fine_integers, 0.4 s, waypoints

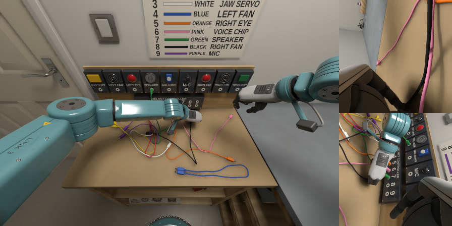R 490 -271 195, 34 -24 -91, 57 82 0, 12, tips 15 28 124, 16 66 125, 6 43 74. L 588 -112 23, 59 -1 -81, 2 100 0, 0, tips 17 -36 124, 16 -57 126, 6 -38 70. Base. Head 0 46. Camera 177 0 494, 70 0 -72, 0 -100 0
49035,-27094,19539,8122,26016,-1838,1182,1524,2780,12441,1563,6588,12548,620,4336,7405,58781,-11211,2330,297,25124,-98,0,1689,-3649,12383,1592,-5678,12555,561,-3772,6994,0,0,0,-2,8009

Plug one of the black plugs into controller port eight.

49054,-27063,19544,8119,26016,-1837,1135,1542,2795,12441,1548,6559,12545,610,4302,7356,58633,-11216,1755,310,25123,-109,11,1953,-6353,11170,2090,-2885,11160,548,-3812,6944,3,3,0,19,8010
